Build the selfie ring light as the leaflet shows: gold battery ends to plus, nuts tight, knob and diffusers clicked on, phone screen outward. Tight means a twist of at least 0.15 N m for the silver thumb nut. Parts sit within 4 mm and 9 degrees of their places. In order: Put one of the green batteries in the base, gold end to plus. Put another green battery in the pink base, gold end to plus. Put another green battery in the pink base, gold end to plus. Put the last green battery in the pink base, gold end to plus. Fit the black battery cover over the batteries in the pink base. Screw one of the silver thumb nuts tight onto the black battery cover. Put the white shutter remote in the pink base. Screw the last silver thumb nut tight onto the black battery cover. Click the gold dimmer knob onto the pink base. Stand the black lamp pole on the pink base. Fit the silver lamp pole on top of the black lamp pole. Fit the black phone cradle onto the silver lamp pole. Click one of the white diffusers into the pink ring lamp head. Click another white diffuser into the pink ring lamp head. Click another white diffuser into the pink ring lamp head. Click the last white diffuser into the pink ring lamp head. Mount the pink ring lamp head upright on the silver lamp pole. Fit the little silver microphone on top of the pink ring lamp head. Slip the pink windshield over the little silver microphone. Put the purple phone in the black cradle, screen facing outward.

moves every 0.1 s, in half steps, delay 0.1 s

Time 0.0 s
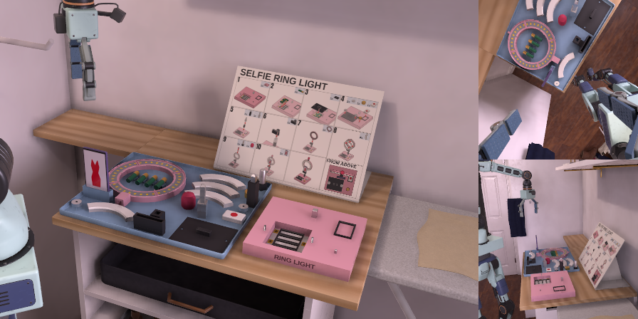C527 R419610545497600499540500409138e404524461

hold
R506510500
R518528500
R534550505
R548570511
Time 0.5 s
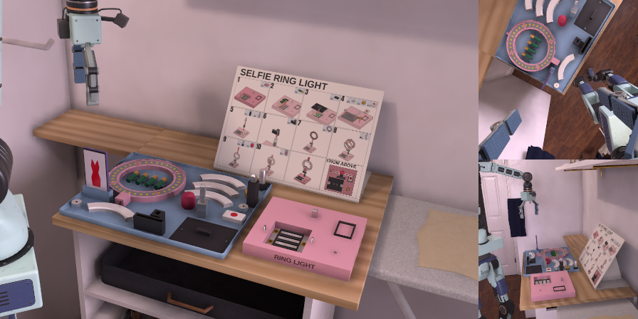C527 R422616545497600499540500409138e409525462

R555582523
R555580537502500500460
R553576551502500500460
R549570565502500498460
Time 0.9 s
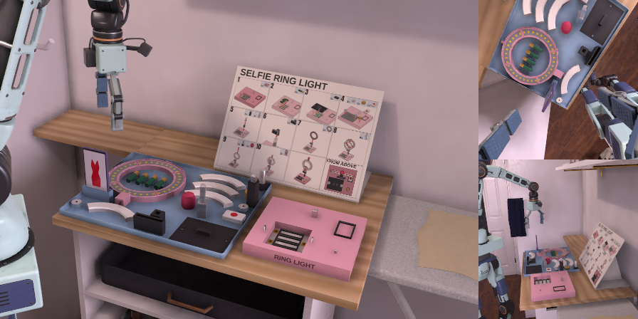C527 R434633553496600498540500408132e429532472

R544562569502500498460
R538556569502500498460
R531542557502500498460
R523528541502500498466
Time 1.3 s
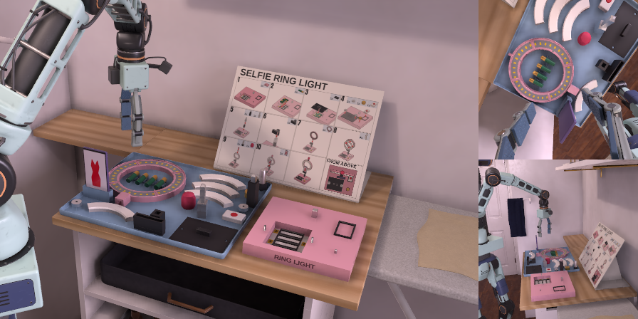C527 R442646567497600498541499409077e441542487

R513514524
hold
R502498502
hold
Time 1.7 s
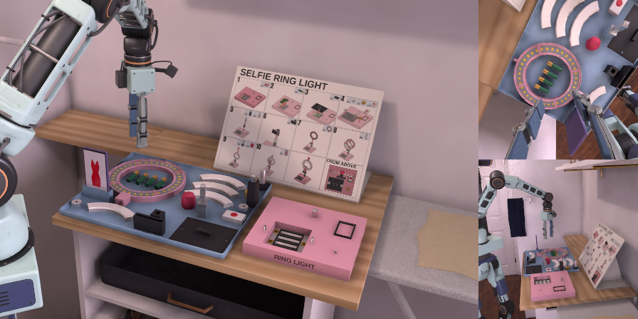C527 R444648570497600498540500409058e442545489

hold
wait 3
R502500500 B500499502
R504500500500502500500 B501498504
R506500498 B501498505
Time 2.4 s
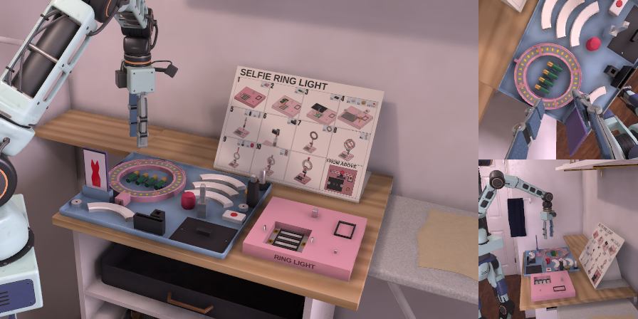C527 R444648570498600499541500409058e442545489

R506500498500502500500 B501498506
R506500500500504500500 B501497507
R508500500500504500500 B502496508
R510500498500504500500e510504496 B502496509
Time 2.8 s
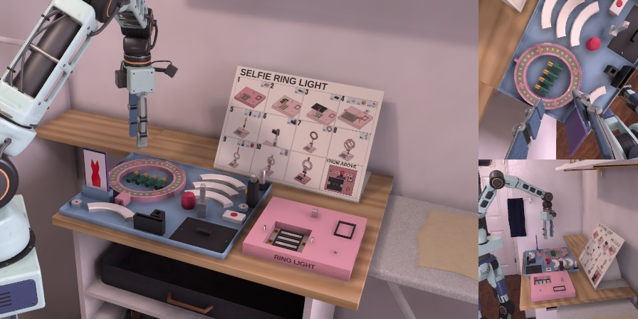C527 R444648570498600499540500408058e443545489

R512500498500504500500 B502495511
R512500498500504500500 B502495512
R512500498500506500500 B503494513
R514500498500506500500 B503494514
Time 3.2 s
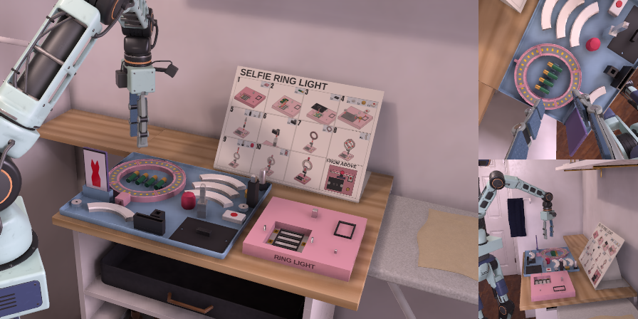C527 R444648570498600499540500409058e445545489

R516500498500506500500 B503493515
R516500496500506500500 B503493516
R516500498500508500500 B503493517
R518500498500508500500 B504492518
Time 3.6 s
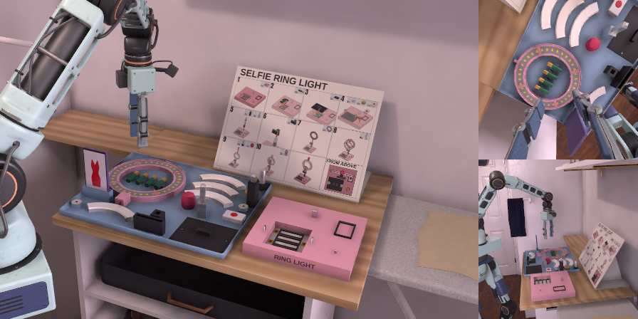C527 R444648569498600499540500408058e446545488

R518500498500508500500 B504492519
R520500496500508500500 B504491520
R520500496500508500500 B504491521
R520500496500508500500 B504491521
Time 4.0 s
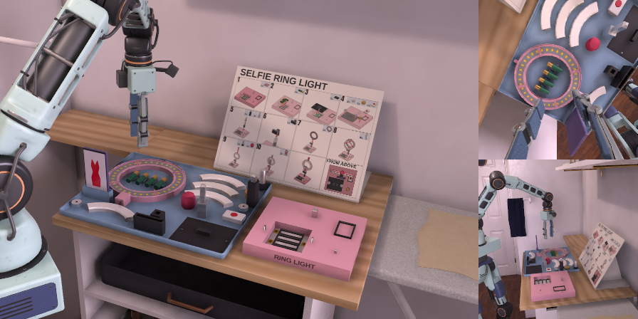C527 R444648570497600499540500408058e448546488

R522500497500508500500 B505491522
R522500499500508500500 B505490522
R522500499500510500500 B505490523
R524500497500510500500 B504490524
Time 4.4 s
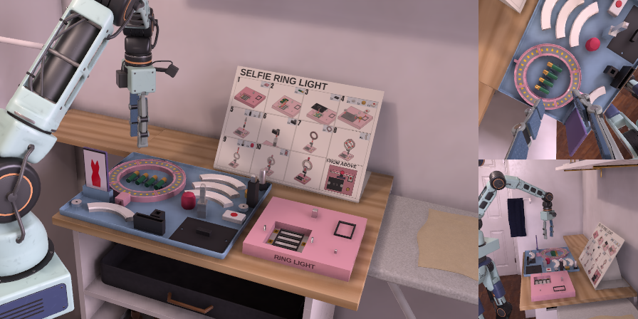C527 R445648570497600499540500408058e450546489

R524500497500510500500 B504490524
R524500497500510500500 B505489524
R524500497500510500500 B505489524
R524500497500510500500 B505489525
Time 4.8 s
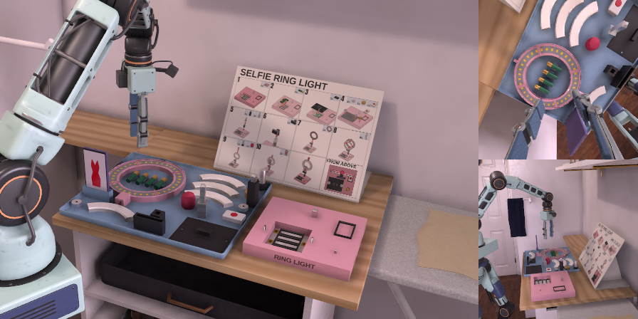C527 R445648569497600499540500408058e452546488

R524500497500510500500 B505489525
R524500497500510500500 B505489525
R526502497500510500500 B505489525
R524500497500510500500 B505489525
